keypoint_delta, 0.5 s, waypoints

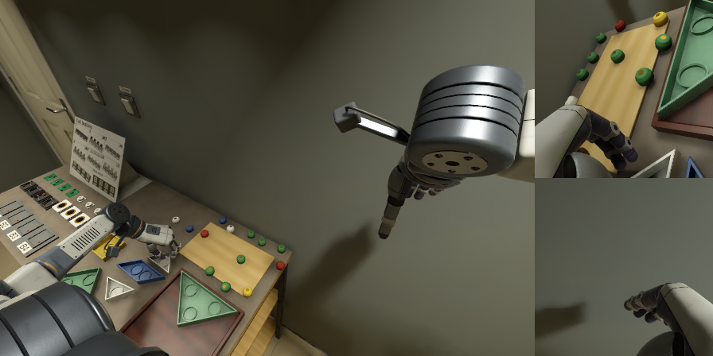R 211 283 276, 0 100 0, 59 0 81, 96, tips 15 -12 123, 21 106 124, 4 106 125, -13 107 122, -28 104 102. L -340 703 463, 0 100 -1, -98 0 -22, 16, tips 15 -31 124, 24 -62 126, 7 -62 126, -10 -40 66, -22 -39 59. Base. Camera 750, 0 62 78, 100 0 0

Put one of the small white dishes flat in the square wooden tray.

R500500500 L500523500496501501505500503t500500500i501499500m500500500r500500500l500500500 B500500500
